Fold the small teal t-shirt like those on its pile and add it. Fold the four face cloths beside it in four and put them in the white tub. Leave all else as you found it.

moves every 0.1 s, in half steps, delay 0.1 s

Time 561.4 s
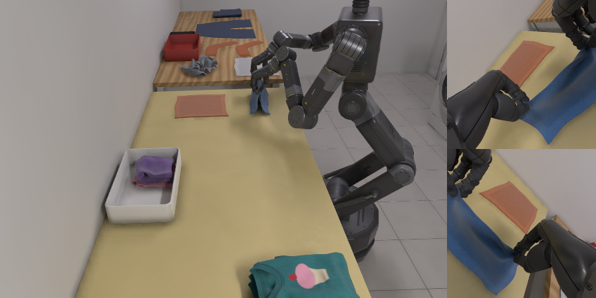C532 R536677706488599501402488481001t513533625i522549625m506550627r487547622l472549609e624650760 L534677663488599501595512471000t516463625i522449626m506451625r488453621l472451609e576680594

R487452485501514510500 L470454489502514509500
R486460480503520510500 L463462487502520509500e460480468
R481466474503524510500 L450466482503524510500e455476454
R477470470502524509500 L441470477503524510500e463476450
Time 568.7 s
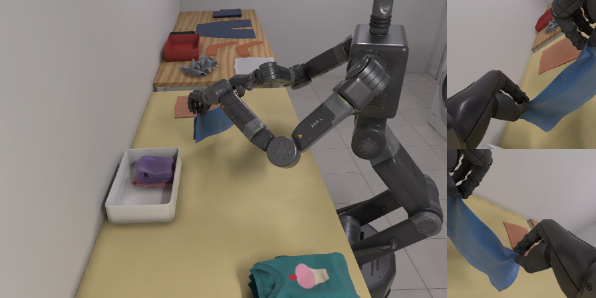C532 R504662604475593527421464550001t511533624i522548625m506551627r487547622l472549609e578653640 L472662575475593528544537418000t517462625i521448626m506451625r488453621l472451609e544658492

hold
hold
hold
hold
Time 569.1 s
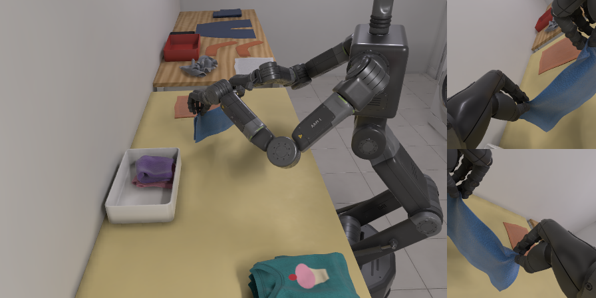C532 R504662604475593527421464550001t511533624i522548625m506551627r487547622l472549609e578653640 L472662575475593528544537418000t517462625i521448626m506451625r488453621l472451609e544658492

hold
hold
hold
hold
R503504500504500505500 L503504500504500505500
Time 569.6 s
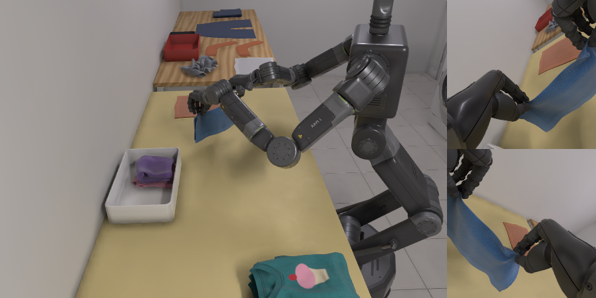C532 R504662604475593527421464550001t511533624i522548625m506551627r487547622l472549609e578653640 L472662575475593528544537418000t517462625i521448626m506451625r488453621l472451609e544658492

R504512499511500509500 L503512497509500511500
R505522496517498514500 L506522495516500515500
R508528494520498517500 L508526491518500518500
R512534490523500520500 L514534488523500520500
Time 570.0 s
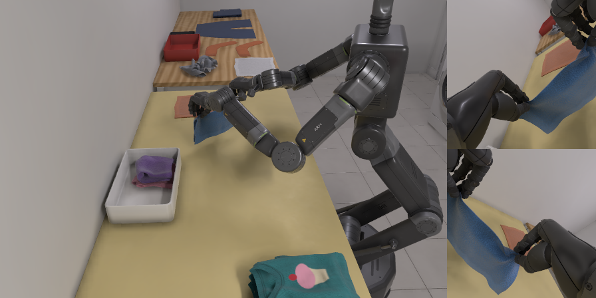C532 R504665604468588535424454546001t511534624i522549625m506551628r487547622l472549609e579655640 L473665575468588535541546421000t517462625i521448626m506451626r488453621l472451609e548662490

R518536484521500522500 L518534484523500520500
R525536476518500518500 L523538478520500520500
R531538471516500515500 L528538471516500515500
R538538462513500512500 L537540463512500511500
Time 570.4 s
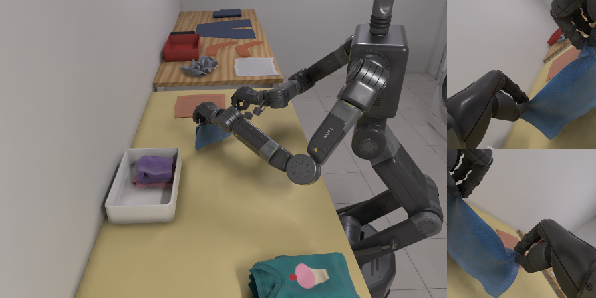C532 R507672601457578546431439539001t511534624i522549625m506551628r487547622l472549609e581659639 L476672571457577546533562428000t517462625i521448626m506451626r488453621l472451609e559669484

R545540454508500509500e527540461 L546540455509500508500
R546540453504500505500e542554451 L548538454
R546540455e552558447 L545538454
R545538457499500498500e549550450 L543538458499500498500
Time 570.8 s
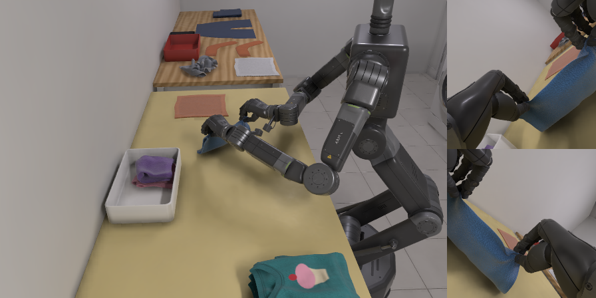C532 R515680592453573550434433535001t511534624i522549625m506552628r487547622l472549609e587666632 L484680562453573550530567432000t517462625i521448626m506451626r488453621l472451609e570671474

R543538458496500495500e530530461 L543538458495500497500
R540538458491500492500e518516469 L541538459491500492500
R537538460488500489500e515512471 L538538462488500489500
R534538466485500486500 L534536466485500486500
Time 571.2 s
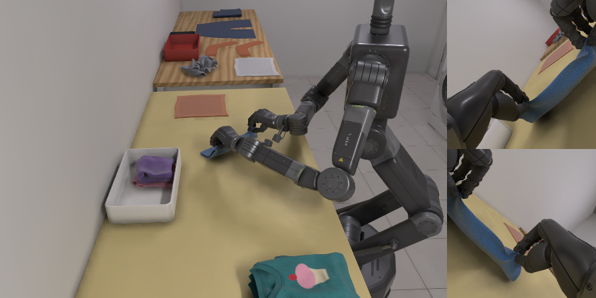C532 R524688583456576547432437538001t511534624i522549625m506552628r487547622l472549609e594673624 L492688554456576547533563430000t517462625i521448626m506451626r488453621l472451609e579669465

R529534472485500486500 L529532470485500486500
R523526478488500489500 L523526478488500489500
R517520483491500492500 L515520484489500491500
R509510492493500495500 L509510492
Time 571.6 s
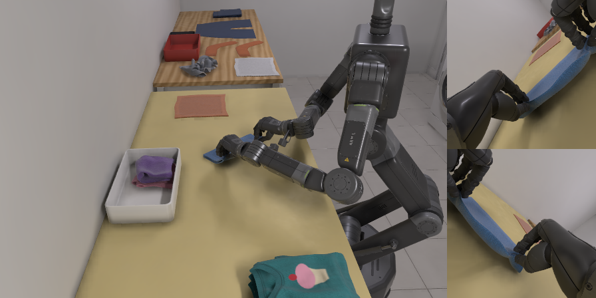C532 R529695577462583540427446543001t511534624i522549625m506551628r487547622l472549609e598676619 L498695547462583540538554425000t517462625i521448626m506451626r488453621l472451609e582667460

hold
hold
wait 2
L500500503
R498500501 L498500504
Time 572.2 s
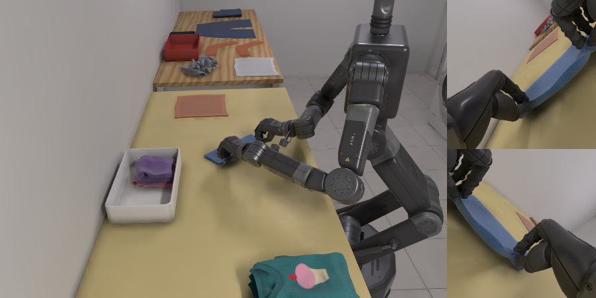C532 R530696576464585539426448544001t511534624i522549625m506551628r487547622l472549609e599677618 L499696547464585539539552424000t517462625i521448626m506451626r488453621l472451609e583666459

hold
hold
hold
R503500500t508539482r500500499 L502498499t503463481i497524488m499510494
R504500499t506529488i498488494m499492494r500505500l499505501 L503500497t502474487i498515493m499504496r499494501l499495501
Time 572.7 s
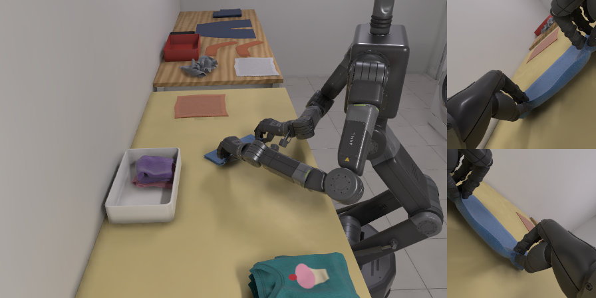C532 R530696576464585539426448544001t511534624i522549625m506551628r487547622l472549609e599677618 L499696547464585539539552423000t517462625i521448626m506451626r488453621l472451609e583666459

R507500496499500498500t504508497i499505499m498509499r500513500l499513501 L506500495499502498500t499495497i499496500m499490500r500490500l499486501
R508500494t504492500i499516501m498513499r500516500l500519500 L509500495t499511500i500487500m498487500r500477502l500479501
R508502494497500497500t504489501i499518500m499515498r500518500l501514500 L508500494496500498500t499514501i501484500m499482501r500483501l501486500
R508502494t504487501i499517499m500512498l501507499 L508502494t499517501i501483499m499486500r500489499l501494499
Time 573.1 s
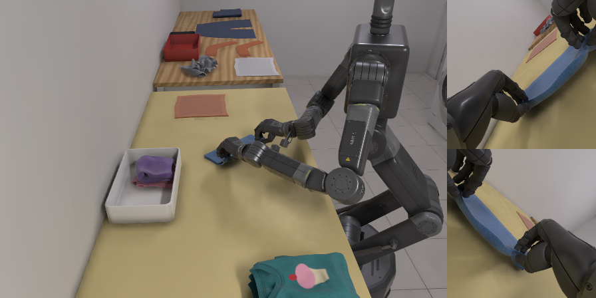C532 R531697575464585538426449544004t511536624i521553626m505556627r487555622l471557610e599677617 L499697546464585539538551423001t516461624i520445626m505446625r487447622l471443610e583665458

R508500494t501494500i500508499m500506499r500506500l501505499 L508500494497500497500t499507500i500493499m500493500r500497498l501496499
R509500492499500498500t500499500i500501500m500501500 L509500492i500500499r500499499
R506500495 L506500495m500501500
R505500496499500498500 L506500498t500499500
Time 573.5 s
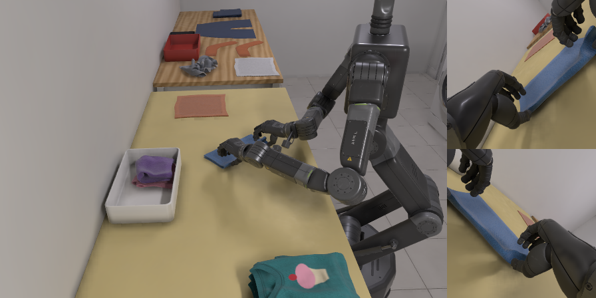C532 R533697573465586537425451545030t516524624i521570625m504569625r487569622l473570609e600678616 L501697544466586537539549422030t515476624i521430625m504431625r487432621l472430610e584664456

R503500500
hold
R500500503
hold
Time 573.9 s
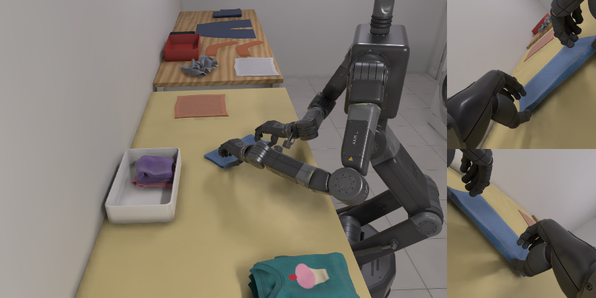C532 R533697572466586537425451545028t515525625i521568625m504568625r487569622l473571609e600678615 L502697543466586537539549422028t515475624i521432625m504432625r487431622l472429610e585664456

hold
R507476496495500497500t500495500i500505500m500505500r500505500l500505500 L500474494495500497500t500506500i500494500m500494500r500493500l500494500
R512452492491500492500t500490500i500510500m500511500r500510500l500510500e488492495 L505450488491500492500t500512500i500488500m500488500r500488500l500489500
R515432493488498489500t500490500i500510500r500510500l500510500e487492490 L507432484488498489500t500517500i500483500m500483500r501487500l500484500
R513430500487496488500e497498487 L511438488487494485500t500516500i500484500m500484500r500486500l500485499
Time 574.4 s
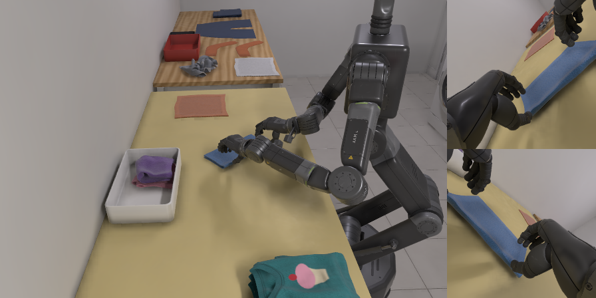C532 R535692571469589533423456547041t515519625i521575626m504575625r487575622l473578609e599677615 L503691541469589534541545420043t515482624i521424625m504424625r487423622l472421610e583661454

R509434516485488486500e499500508 L510448497490484485500r500489500
R503442537487480488500e490494543 L511460504493474485500
R498452562488476489500e484488577 L512470508494468487500
R498456581488476489500e494488589 L512474508493466485500
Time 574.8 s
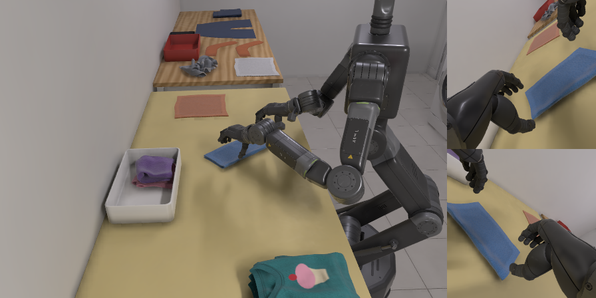C532 R536679575474594522416467542049t515515625i521579625m504579625r487579622l473582609e598677618 L505682540474594524555535424069t515495624i521411625m504411625r487411622l472409609e581660454

R498460593487474488500e511490596 L511478507494466484500
R498462599487474488500e522490597 L508480506495466485500
R496468600488474489500e528486594 L506484508495466485500
R496470600488476489500e531482592 L503484510494466487500
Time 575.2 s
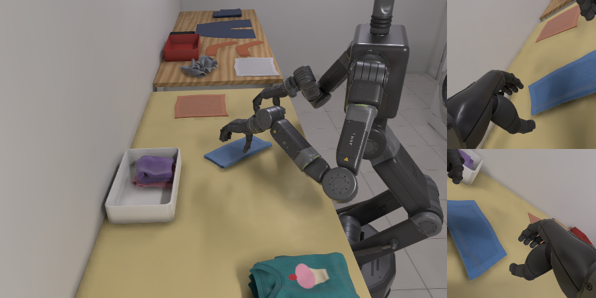C532 R536672593479597509407478529049t515515625i521579625m504579625r487579622l473582609e599674637 L507678541479597515574526438070t515496624i521411625m504411625r487410622l472409609e580666461

R495474596492478491500 L502484511495466488500
R493474590496480493500 L501484510497464490500
R490478587499482493500 L501484510496464493500
R488478587499482493500 L500484513498464494500
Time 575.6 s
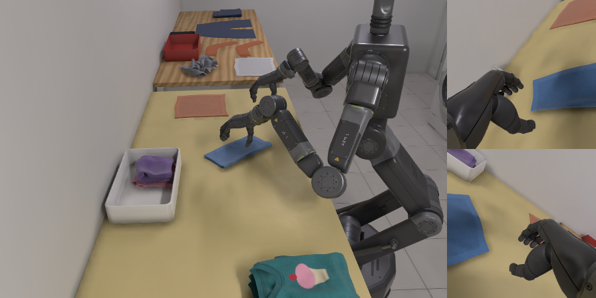C532 R535667611485599502402485515049t515515625i521579625m504579625r487579622l473582609e606670654 L508675542484598508589518458070t515496624i521411625m504411625r487410622l472409609e575671470

R484480590499482493500 L500486516498464494500
R480480591500482494500 L500488516496464493500
R481484585499484496500 L499488514496468493500
R483488575499486496500 L499490514498472494500
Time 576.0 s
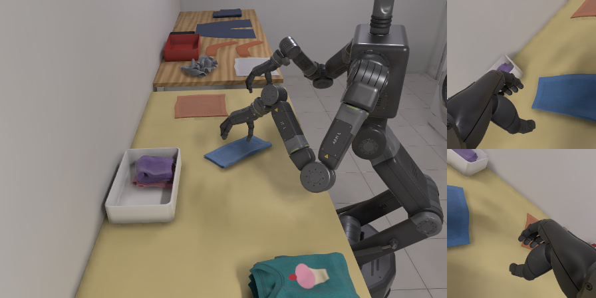C532 R532663627489599501401489504049t515515625i521579625m504579625r487579622l473582609e610664667 L508673544487599504597514479070t515496624i521411625m504411625r487410622l472409609e570675482

R487492559500490497500 L499492511499478496500
R491494542500492497500 L499494508497484497500
R495496522 L500496503499492498500
hold
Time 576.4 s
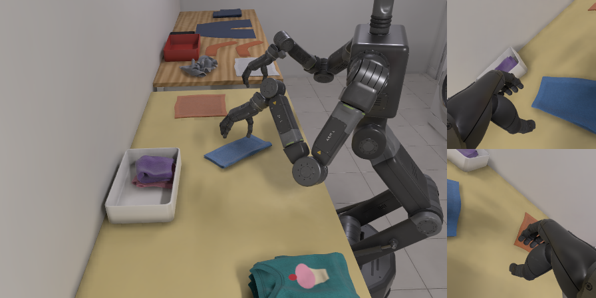C532 R529662640492600499400492495049t515515625i521579625m504579625r487579622l473582609e614659673 L507671547490599500599510496070t515496624i521411625m504411625r487410622l472409609e565676491

hold
L502498499500500500500
R502498499
hold
hold
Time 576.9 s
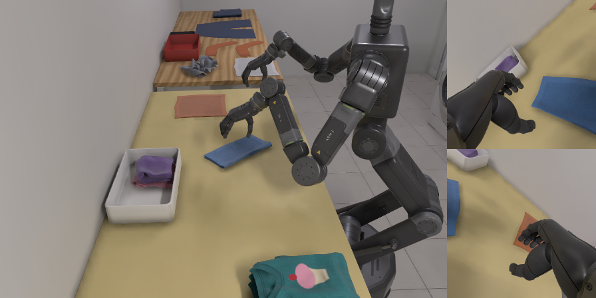C532 R529661640492600499400492495049t515515625i521579625m504579625r487579622l473582609e614659674 L507671547490600500599510496070t515496624i521411625m504411625r487410622l472409609e565676492

hold
R500498497 L500500497
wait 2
R502498499
L502498499
hold
L501498504500496500500
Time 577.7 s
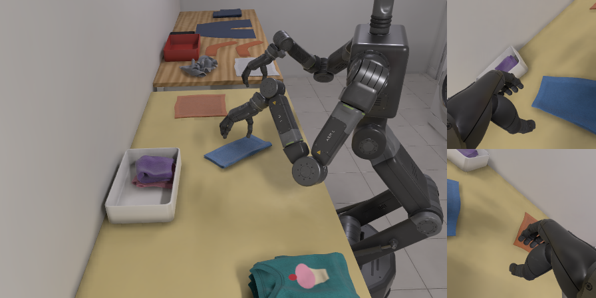C532 R529661640492600499400492495049t515515625i521579625m504579625r487579622l473582609e613659673 L507672546490600500599510496070t515496624i521411625m504411625r487410622l472409609e565676491

L500500513500490500500
L501504526502482499500
L502508533502474499500
L503514537500470497500
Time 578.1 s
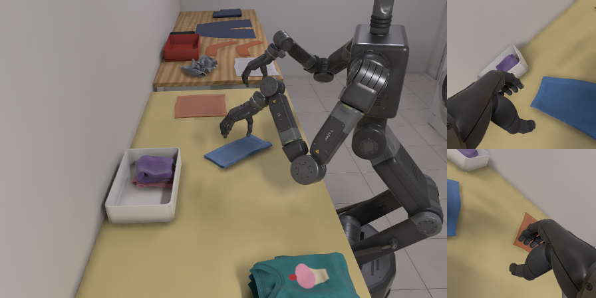C532 R529661640492600499400492495049t515515625i521579625m504579625r487579622l473582609e613659673 L507672549490600500600510503070t515496624i521411625m504411625r487410622l472409609e564676495

L501518538499468498500
L501524538500466500500e512510569
L501530538500466500500e529516577
L503534537500468497500e535516578
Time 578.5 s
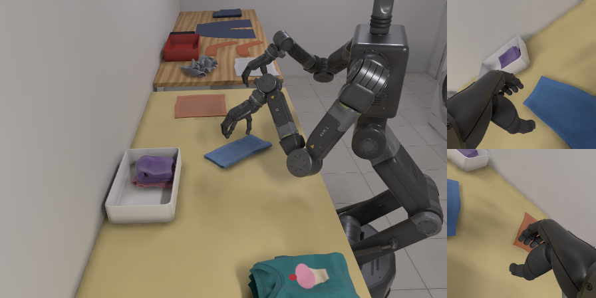C532 R529661640492600499400492495049t515515625i521579625m504579625r487579622l473582609e613659673 L507676556492600498597509525070t515496624i521411625m504411625r487410622l472409609e564678508

L503538534500468497500e531512571
L503542531502468499500e525506557
L502546530502468499500
L501550526503472497500e512500532
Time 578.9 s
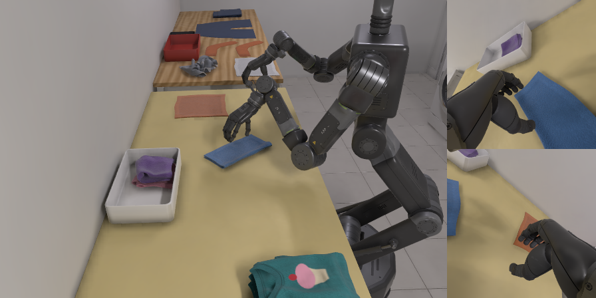C532 R529662640492600499400492495049t515515625i521579625m504579625r487579622l473582609e614659673 L508684564494600497589507546070t515496624i521411625m504411625r487410622l472409609e570680522

L501554523503476497500e506498519
L500552516503482497500e501498510
L500542513502486499500e497498505
L501528507502490499500e494498500
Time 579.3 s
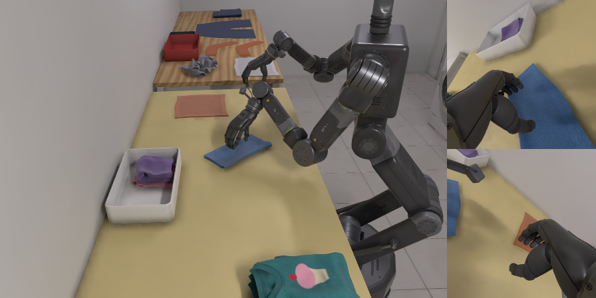C532 R529661640492600499400492495049t515515625i521579625m504579625r487579622l473582609e614659673 L508693568496600497580505560070t515496624i521411625m504411625r487410622l472409609e572680527

L501512502
hold
hold
hold
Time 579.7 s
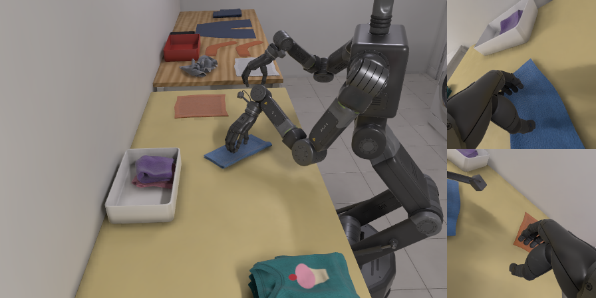C532 R529661640492600499400492495049t515515625i521579625m504579625r487579622l473582609e614659673 L508698570497600498577504564070t515496624i521411625m504411625r487410622l472409609e571680527

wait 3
L500498497
hold
hold
L500502497
L500510497
L500518497
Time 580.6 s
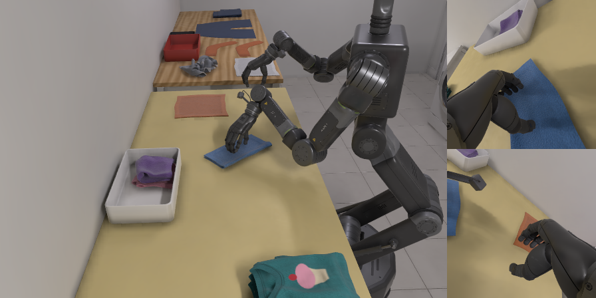C532 R529661640492600499400492495049t515515625i521579625m504579625r487579622l473582609e614659673 L508699570497600498577504564070t515496624i521411625m504411625r487410622l472409609e572680527

L500518497
L500514497
L502512499
L502512499
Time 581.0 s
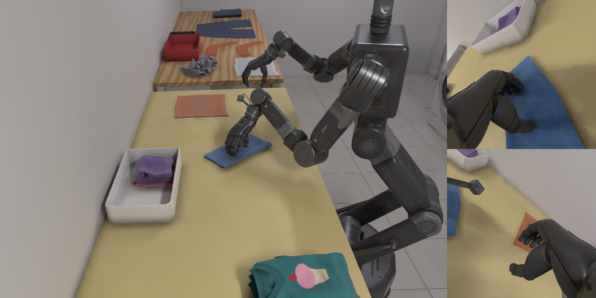C532 R529661640492600499400492495049t515515625i521579625m504579625r487579622l473582609e614659673 L508702570497600498577504564070t515496624i521411625m504411625r487410622l472409609e573680526

Lt501500500
hold
L500508497499500498500
Lt501500501
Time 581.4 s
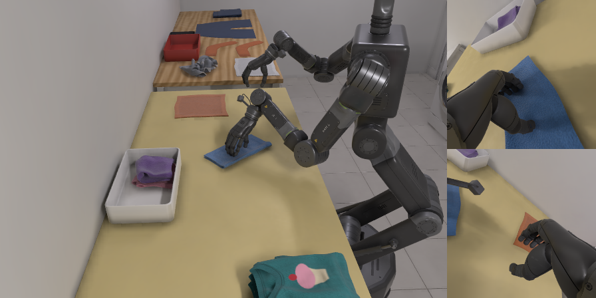C532 R529661640492600499400492495049t515515625i521579625m504579625r487579622l473582609e614659673 L508702570497600498577503564070t514496624i521411625m504411625r487410622l472409609e573680526

hold
Lt502500501i499500500
hold
Lt502500500
Lt501499500i500503500m500503500r500503500l500503501
Lt501497500i500505500m500505500r500505500l500505501
Lt501496500i500505500
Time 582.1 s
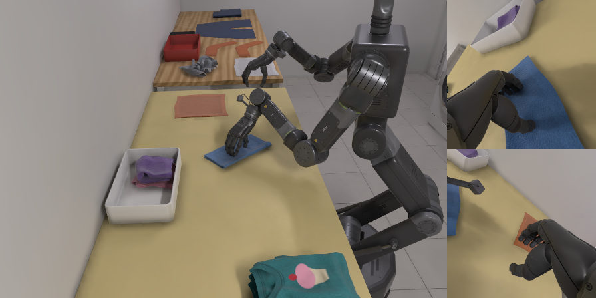C532 R529661640492600499400492495049t515515625i521579625m504579625r487579622l473582609e614659673 L508702570498600498577503564070t514496625i521411625m504411625r487411622l472409609e573680526

Li500506500m500505500r500505500l500503500
Lt501495500i500505500m500505500r500505500l500503499
Li500505500m500505500r500505500l500503500
Lt501494500i500505500m500505500r500505500l500504500
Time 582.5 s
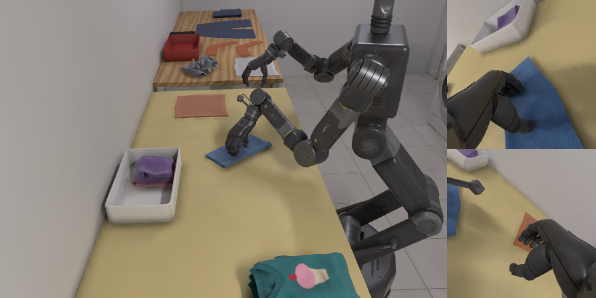C532 R529661640492600499400492495049t515515625i521579625m504579625r487579622l473582609e614659673 L508702570498600498577503564063t514495624i521417625m504417625r487418622l473416609e573680526

Li500505500m500505500r500505500l500505500
Lt501494500i500505500m500505500r500505500
Lt501494500i500505500m500505500r500505500l500504500
Lt501493500i500505500m500505500r500505500l500504500
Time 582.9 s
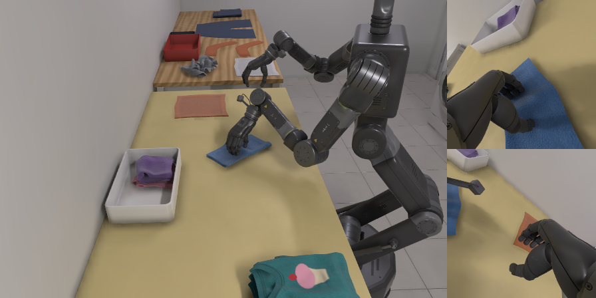C532 R529661640492600499400492495049t515515625i521579625m504579625r487579622l473582609e614659673 L508702570498600498577503564056t514493624i521422625m504422625r487424622l473422609e573680526

Li500505500m500504500r500505500l500505500
Lt501493500i500505500m500504500r500505500
Lt501493500i500505500m500504500r500505500l500505500
Lt501493500i500505500m500504500r500505500l500505500
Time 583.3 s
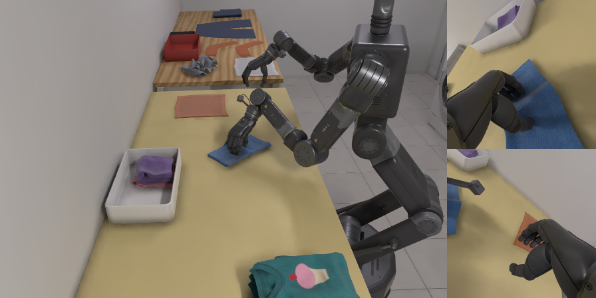C532 R529661640492600499400492495049t515515625i521579625m504579625r487579622l473582609e614659673 L508702570497600498577503564048t514490624i521427625m504427625r487429622l472426609e573680526

Lt501493500i500505500m500504500r500505500l500505500
Lt501493501i500505500m500504501r500505500l500505500
Li500505500m500504501r500505500l500505500
Lt500493500i500505500m500504500r500506500l500505500
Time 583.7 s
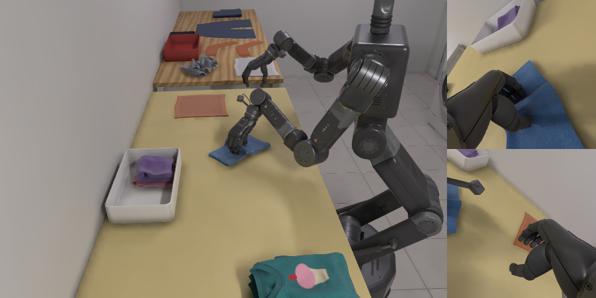C532 R529661640492600499400492495049t515515625i521579625m504579625r487579622l473582609e614659673 L508702570497600498577503564039t515486624i521432626m504432625r487435622l472433609e573680526

Lt500492500i500506500m500505500r500506500l500505500
Lt500492500i500506500m500505500r500506500l500506500
Lt501492500i500506500m500505500r500506500l500506500
Lt501492500i500506500m500505500r500506500l500506500
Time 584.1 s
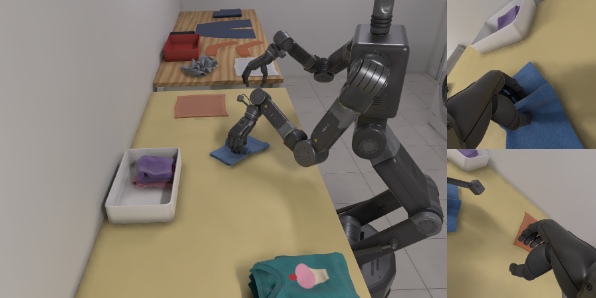C532 R529661640492600499400492495049t515515625i521579625m504579625r487579622l473582609e614659673 L508702570497600498577503564029t514482625i521437626m504438625r487442622l472439609e573680526

Lt501491499i500507499m500505500r500506499l500506500
Lt501491499i500507499m500505500r500506499l501506500
L502508496t501491499i500507499m500505500r500506499l501506500
Lt501493500m500505500r500505500l501505500
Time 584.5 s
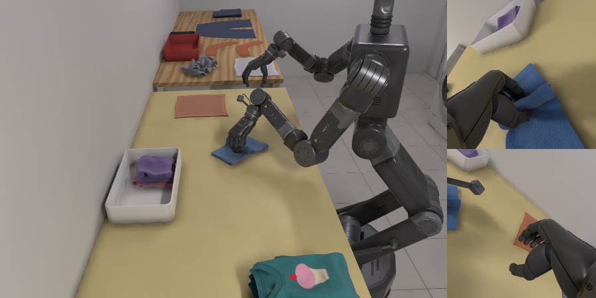C532 R529661640492600499400492495049t515515625i521579625m504579625r487579622l473582609e613659673 L508702570497600498577503564016t514476624i521444626m504444625r487448622l472447610e573680526

Lt501499500i500506500m500505500
Li500506499m500505500
L502510499i500507499m500506500
Lm500506500
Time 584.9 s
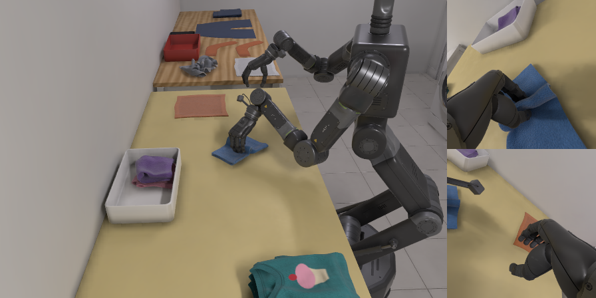C532 R529661640492600499400492495049t515515625i521579625m504579625r487579622l473582609e614659673 L508702569497600498577504564012t515476625i521448626m504448626r487452622l473451610e573680526

L503508500t501487498i500506498m500502499
Lt502472492i499513494m501505496
Lt504459484i498519491m501508494
Lt505458482i497521490m501510494
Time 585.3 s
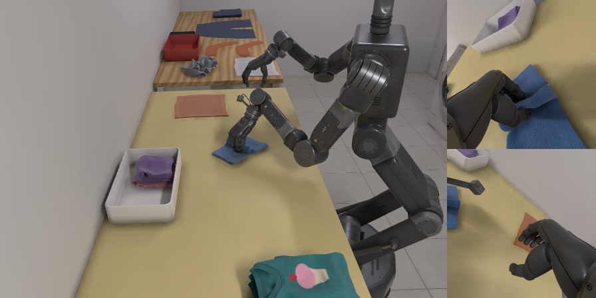C532 R529661640492600499400492495049t515515625i521579625m504579625r487579622l473582609e614659673 L508702570497600498577503564007t515473624i523451625m504450625r487452622l473451609e573680526

Li496520490
L502508496t505460482i497522489m501511495
Lt505459482
Lt505459481i497523488
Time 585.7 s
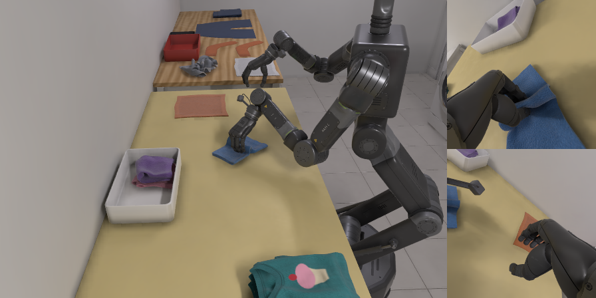C532 R529661640492600499400492495049t515515625i521579625m504579625r487579622l473582609e614659673 L508702570497600498577503564005t515471624i521451625m502451625r487452622l473451609e573680526

Lt505458481m503512494
hold
hold
hold
